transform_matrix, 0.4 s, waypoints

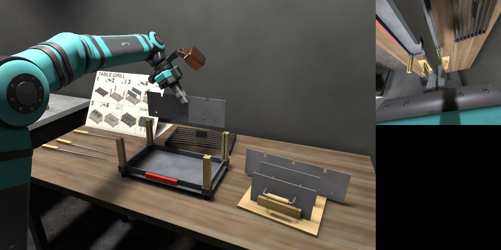R 786 140 252, 16 -56 -81, 96 28 0, 2. Base. Camera 117 -477 546, 68 62 -39, 66 -75 -2
matrix: -0.232 0.959 0.164 0.786 0.779 0.284 -0.560 0.140 -0.583 -0.002 -0.812 0.252; gripper: 0.002
base: 0.000 0.000 0.000

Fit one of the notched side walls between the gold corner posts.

matrix: -0.232 0.959 0.164 0.785 0.778 0.284 -0.561 0.139 -0.584 -0.002 -0.811 0.242; gripper: 0.000
